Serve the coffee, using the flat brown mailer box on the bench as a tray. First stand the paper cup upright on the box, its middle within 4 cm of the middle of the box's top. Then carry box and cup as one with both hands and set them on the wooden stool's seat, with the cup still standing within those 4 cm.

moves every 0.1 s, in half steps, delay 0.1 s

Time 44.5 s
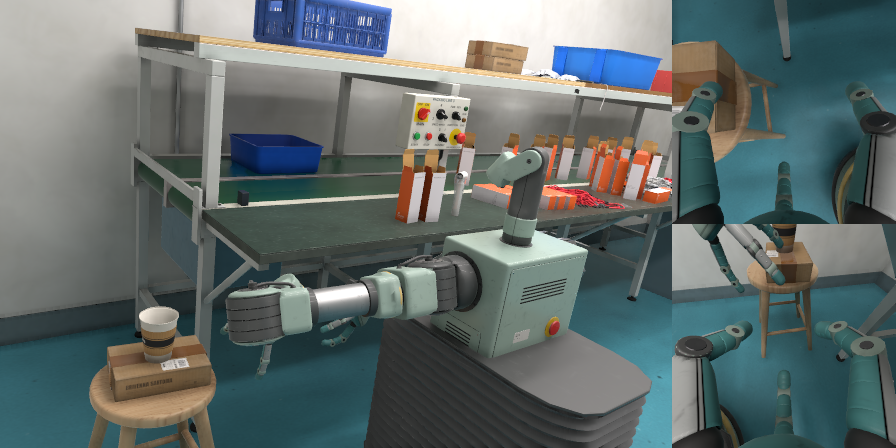C517 R513678588417541462483546587084t500450647i543525647m457525647e627656637 L471678555468583546561481577142t500582646i571459647m429459647e480608462

R539496517t500499500 L555484493
R525498509 L539488495
R514498503
hold
hold
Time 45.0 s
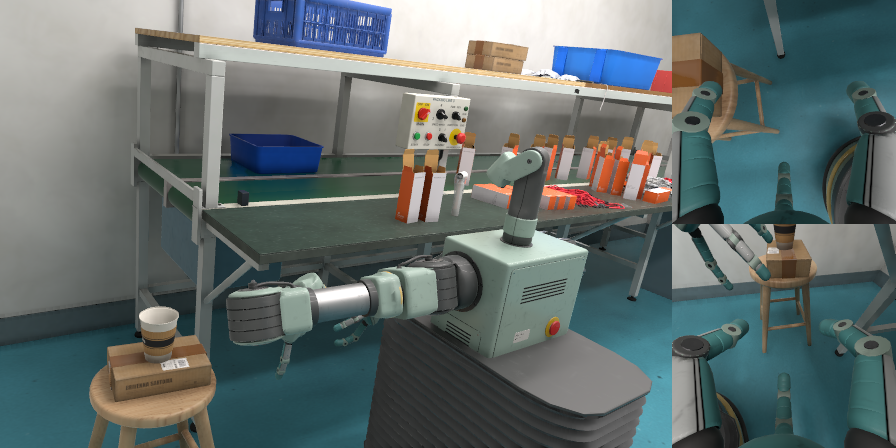C517 R520678591417541462483546587089t500447647i545526647m454526647e634655639 L482675554468583546561481577142t500582646i571459647m429459647e480609462

hold
hold
hold
hold
R500498500
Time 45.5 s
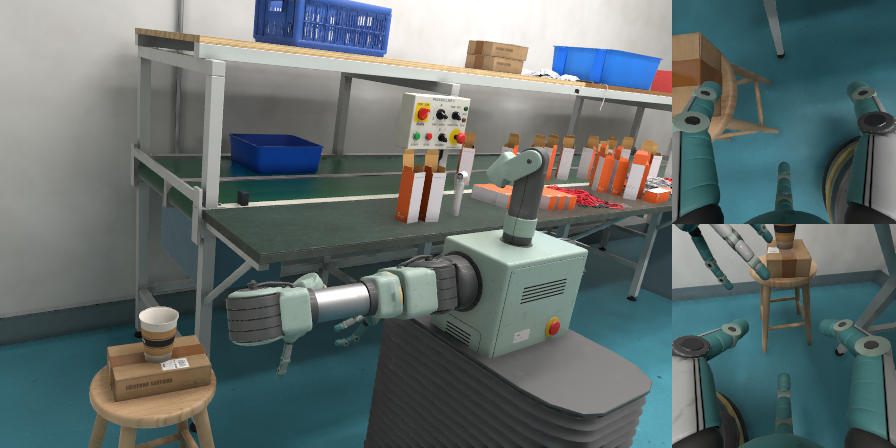C517 R520678591417541462483546587089t500447647i545526647m454526647e634655639 L482675554468583546561481577142t500582646i571459647m429459647e480609462

hold
hold
L503498501
hold
hold
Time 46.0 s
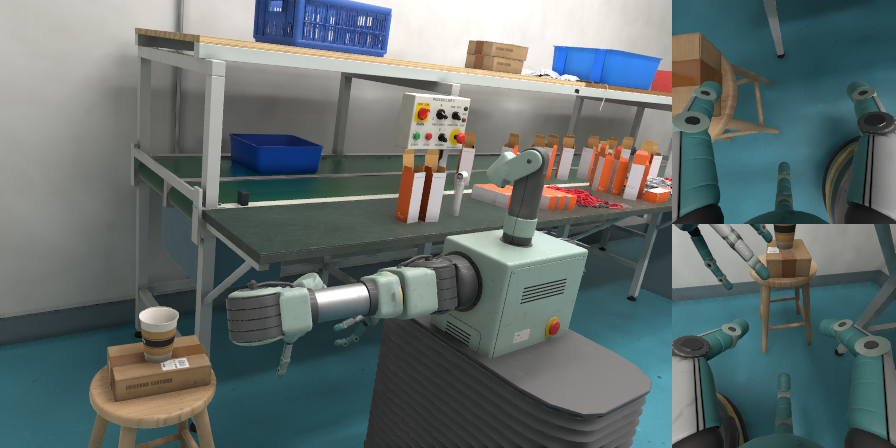C517 R520678591417541462483546587089t500447647i545526647m454526647e634655639 L482675554468583546561481577142t500582646i571459647m429459647e480609462

hold
hold
hold
hold
hold
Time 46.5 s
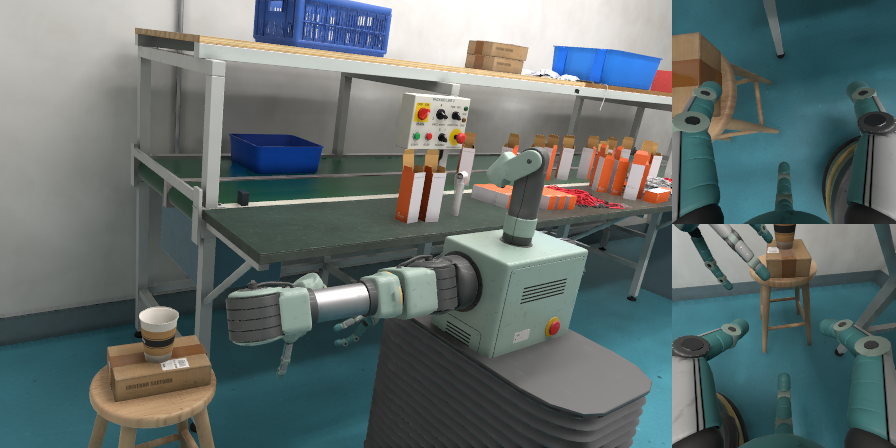C517 R520678591417541462483546587089t500447647i545526647m454526647e634655639 L482675554468583546561481577142t500582646i571459647m429459647e480609462

hold
hold
hold
hold
hold
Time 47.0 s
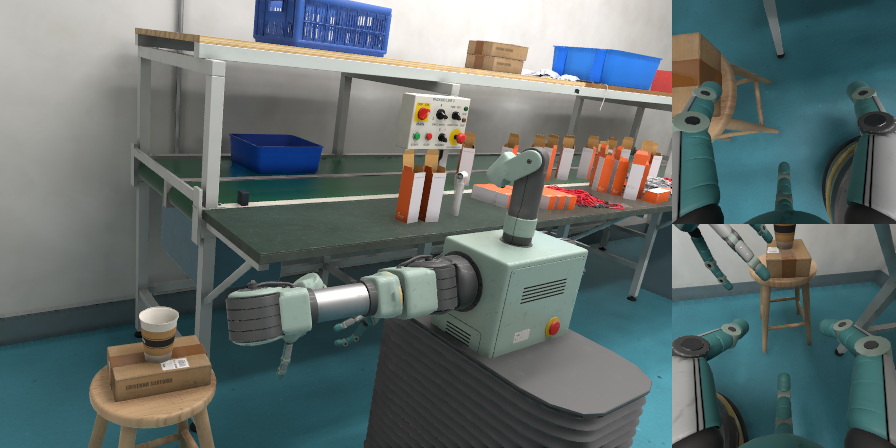C517 R520678591417541462483546587089t500447647i545526647m454526647e634655639 L482675554468583546561481577142t500582646i571459647m429459647e480609462

hold
hold
